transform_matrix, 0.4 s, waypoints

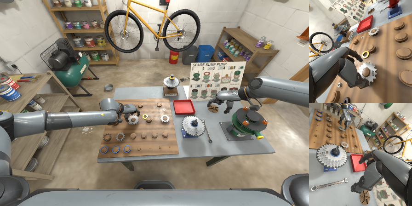R 504 -357 208, 0 -1 -100, 61 80 -1, 50, tips 16 1 124, 28 91 125, 6 44 75, -13 40 66. L 535 149 61, 0 1 -100, -65 76 0, 41, tips 17 -7 124, 27 -85 125, 6 -44 75, -13 -40 67. Base. Head 0 50. Camera 127 0 705, 64 0 -77, 0 -100 0
right matrix: -0.795 0.607 -0.003 0.504 0.607 0.795 -0.008 -0.357 -0.002 -0.008 -1.000 0.208; gripper: 0.050; thumb: 0.016 0.001 0.124; index: 0.028 0.091 0.125; middle: 0.006 0.044 0.075; ring: -0.013 0.040 0.066
left matrix: -0.757 -0.654 0.005 0.535 -0.654 0.757 0.006 0.149 -0.007 0.001 -1.000 0.061; gripper: 0.041; thumb: 0.017 -0.007 0.124; index: 0.027 -0.085 0.125; middle: 0.006 -0.044 0.075; ring: -0.013 -0.040 0.067
base: 0.000 0.000 0.000
head: -0.001 0.880

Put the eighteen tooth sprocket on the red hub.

right matrix: -0.793 0.609 -0.005 0.504 0.609 0.793 -0.005 -0.357 0.001 -0.007 -1.000 0.208; thumb: 0.017 0.002 0.124
left matrix: -0.757 -0.654 0.007 0.535 -0.654 0.757 0.006 0.149 -0.009 0.000 -1.000 0.045; ring: -0.013 -0.040 0.068
head: -0.003 0.880
